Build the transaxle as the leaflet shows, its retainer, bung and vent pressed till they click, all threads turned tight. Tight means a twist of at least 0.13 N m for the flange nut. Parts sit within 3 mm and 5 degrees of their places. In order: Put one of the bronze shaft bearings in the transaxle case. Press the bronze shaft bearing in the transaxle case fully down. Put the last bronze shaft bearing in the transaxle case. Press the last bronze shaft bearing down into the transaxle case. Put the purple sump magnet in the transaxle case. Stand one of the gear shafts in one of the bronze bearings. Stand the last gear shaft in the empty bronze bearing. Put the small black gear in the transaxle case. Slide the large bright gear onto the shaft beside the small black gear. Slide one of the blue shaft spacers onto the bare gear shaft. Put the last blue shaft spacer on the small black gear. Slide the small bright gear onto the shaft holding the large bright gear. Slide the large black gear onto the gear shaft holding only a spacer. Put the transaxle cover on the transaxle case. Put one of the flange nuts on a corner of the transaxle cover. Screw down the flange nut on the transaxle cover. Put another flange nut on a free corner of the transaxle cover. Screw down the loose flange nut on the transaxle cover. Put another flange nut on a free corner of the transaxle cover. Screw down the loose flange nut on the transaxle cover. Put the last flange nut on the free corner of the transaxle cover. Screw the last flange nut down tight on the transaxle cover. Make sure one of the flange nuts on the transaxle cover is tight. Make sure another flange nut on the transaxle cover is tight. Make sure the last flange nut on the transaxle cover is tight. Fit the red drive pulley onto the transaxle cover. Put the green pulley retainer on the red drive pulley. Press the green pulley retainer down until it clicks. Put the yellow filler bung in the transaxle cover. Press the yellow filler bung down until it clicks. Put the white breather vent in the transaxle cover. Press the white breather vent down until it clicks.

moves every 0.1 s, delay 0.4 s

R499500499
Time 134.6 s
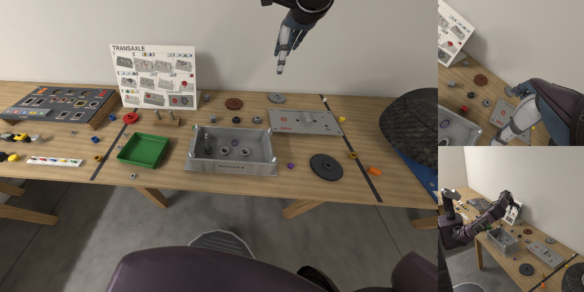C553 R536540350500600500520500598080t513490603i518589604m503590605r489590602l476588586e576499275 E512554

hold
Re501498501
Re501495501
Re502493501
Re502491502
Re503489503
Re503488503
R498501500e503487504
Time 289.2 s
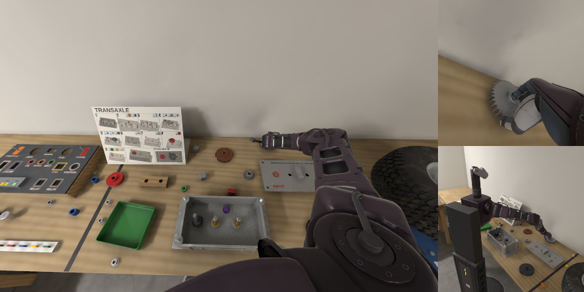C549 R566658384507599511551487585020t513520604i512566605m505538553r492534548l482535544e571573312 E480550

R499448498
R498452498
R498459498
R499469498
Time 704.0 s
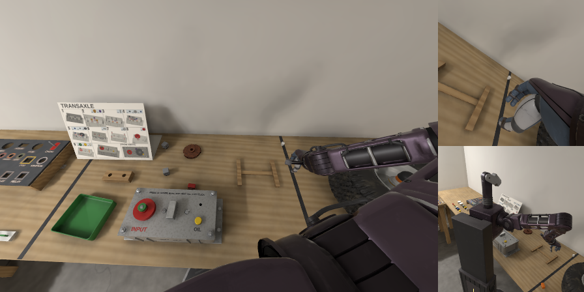C549 R573625330500600500529500596029t512518605i520560606m506560606r492534556l482533550e599529281 E480550

hold
hold
hold
hold
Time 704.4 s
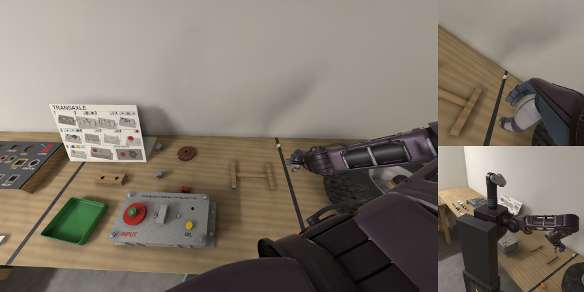C549 R573625330500600500529500596029t512518605i520560606m506560606r492534556l482533550e600529282 E480550

hold
hold
hold
R500503509
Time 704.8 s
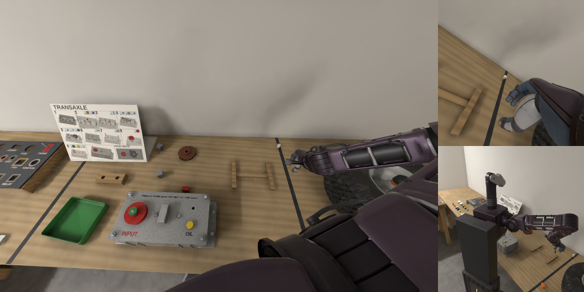C549 R574625331500600500529500596029t512518605i520560606m506560606r492534556l482533550e601529282 E480550

R503507521
R506511533
R507513542
R507514548
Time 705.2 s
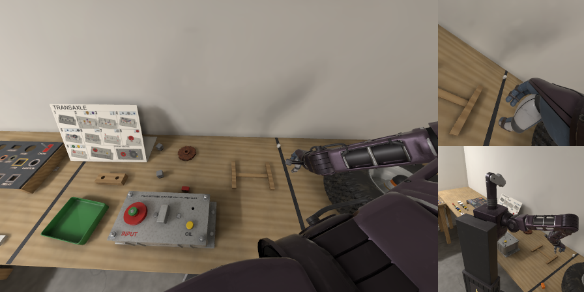C549 R573625331500600500529500596029t512518605i520560606m506560606r492534556l482533550e601529282 E480550

R509514549
R511515546
R509516547
R506516549
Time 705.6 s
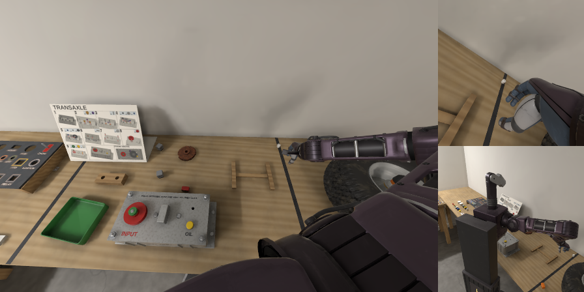C549 R576630346500600500529500596029t512518605i520560606m506560606r492534556l482533550e602539284 E480550

R505515548
R504514543
R504512537
R504511529
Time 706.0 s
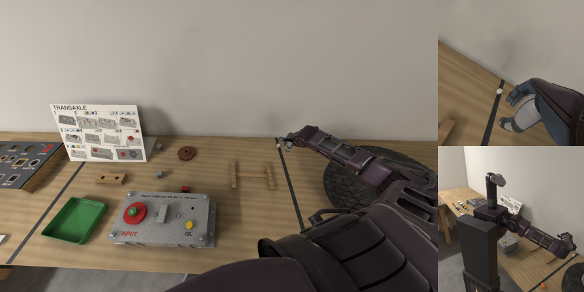C549 R580636367499600499529501596029t512518605i520560606m506560606r492534556l482533550e600573282 E480550

R503510520
R501508511
R500507504
R500505500
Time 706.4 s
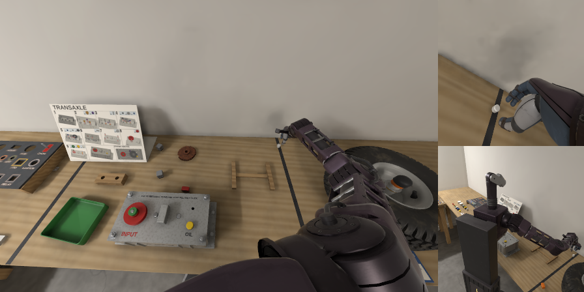C549 R583642383499600499529501596029t512518605i520560606m506560606r492534556l482533550e586586293 E480550

R500502500
hold
R499500499
hold
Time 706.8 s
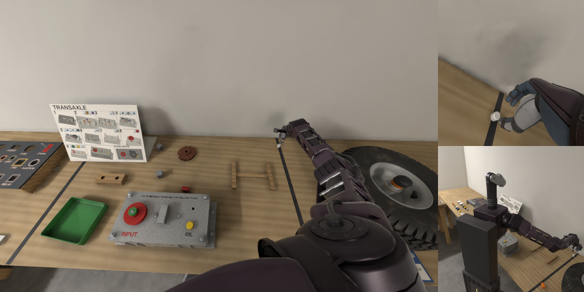C549 R584647388500600500529500596029t512518605i520560606m506560606r492534556l482533550e579588299 E480550

hold
hold
hold
R499498498
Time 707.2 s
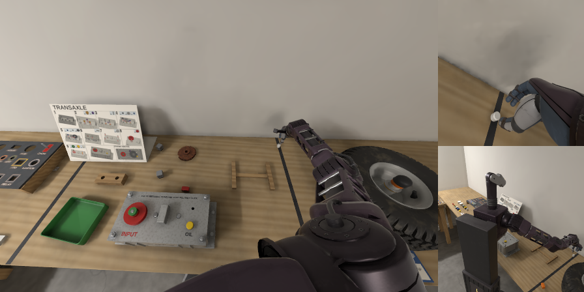C549 R584647388500600500529500596029t512518605i520560606m506560606r492534556l482533550e578588299 E480550

hold
R499498498
hold
R499499499
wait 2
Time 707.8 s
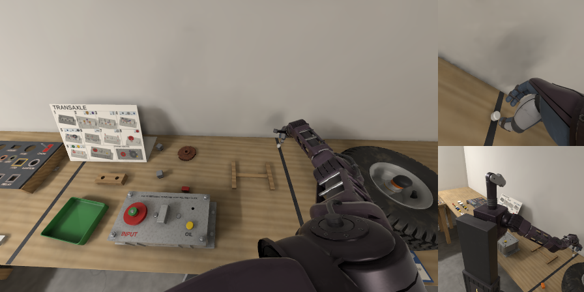C549 R584647388500600500529500596029t512518605i520560606m506560606r492534556l482533550e578588299 E480550

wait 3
R500507499
R500516499
R500519500
R500518500
R499515499
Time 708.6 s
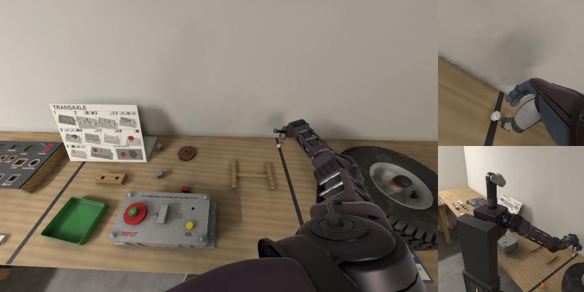C549 R584647388500600500529500596029t512518605i520560606m506560606r492534556l482533550e579588299 E480550

R499510499
R499506499
R499503498
R499501498
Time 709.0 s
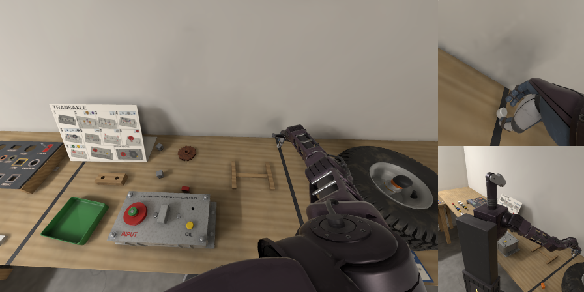C549 R584655388500600500529500596029t512518605i520560606m506560606r492534556l482533550e574590301 E480550

hold
hold
R499499499t500505500i500494500m500494500
hold
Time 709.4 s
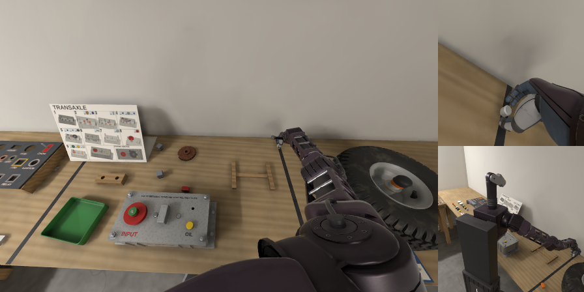C549 R584658388500600500529500596029t512518605i520560606m506560606r492534556l482533550e572591302 E480550

Rt500505500i500494500m500494500
Rt500505500i500494500m500494500
Rt500505500i500494500m500494500
Rt500505500i500493500m500494500
Rt500500499m500499499
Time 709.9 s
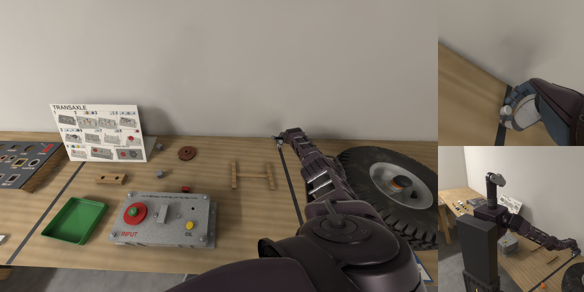C549 R584658388500600500529500596020t512522605i520555606m506555606r492534556l482533550e571591302 E480550

Rt501506498i499497499m499497498r500500499
Rt501511497i499497498m499496498r500500497l501500498
Rt501508498i499499498m500497499
Ri500498499
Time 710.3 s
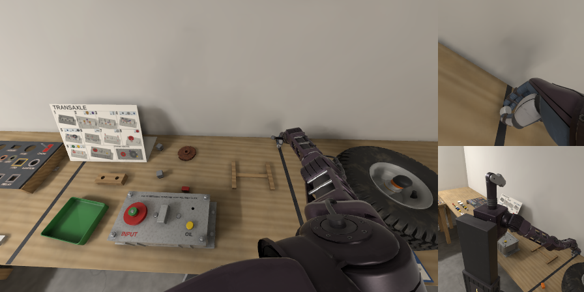C549 R584658388500600500529500596012t512525605i520550606m506550606r492534556l482533550e571591302 E480550

Rr499500498l500500498
Ri499496499r499500498
R499497499
R499487499
